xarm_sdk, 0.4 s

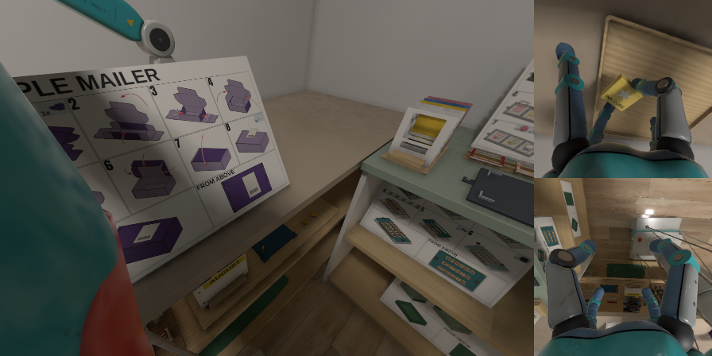R 333 -224 177, 0 0 -100, -71 71 1, 92, tips 0 -53 123, 53 0 123, 0 52 123, -53 0 123. L 324 627 79, -1 2 -100, -65 -76 -1, 34, tips 0 24 122, 81 0 120, 0 -23 122, -76 0 121. Base. Head 46 38. Camera 136 62 309, 55 57 -61, 72 -70 0
right.set_servo_cartesian([333.3, -223.5, 177.0, 179.7, 0.1, -135.0])
right.set_gripper_position(622)
right.move_thumb(0.0, -53.2, 123.0)
right.move_index(53.0, 0.0, 123.0)
right.move_middle(0.0, 52.5, 122.9)
right.move_ring(-53.2, 0.0, 123.0)
left.set_servo_cartesian([324.3, 626.9, 78.5, -179.5, 0.9, -40.2])
left.set_gripper_position(227)
left.move_thumb(0.0, 24.2, 121.9)
left.move_index(80.8, 0.0, 120.1)
left.move_middle(0.0, -22.9, 121.8)
left.move_ring(-75.9, 0.0, 121.3)
base.move(0.0, 0.0, 0.0)
head.move(45.9, 37.7)

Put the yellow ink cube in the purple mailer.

right.set_servo_cartesian([333.1, -223.6, 176.9, 179.7, 0.1, -135.0])
right.set_gripper_position(625)
right.move_thumb(0.0, -53.3, 123.0)
right.move_index(53.3, 0.0, 122.6)
right.move_middle(0.0, 52.8, 122.9)
right.move_ring(-53.4, 0.0, 122.9)
left.set_servo_cartesian([327.7, 616.1, 173.5, -179.9, 0.4, -48.1])
left.set_gripper_position(127)
left.move_thumb(0.0, 3.7, 112.0)
left.move_index(84.8, 0.0, 117.2)
left.move_middle(0.0, 5.7, 105.4)
left.move_ring(-75.4, 0.0, 121.5)
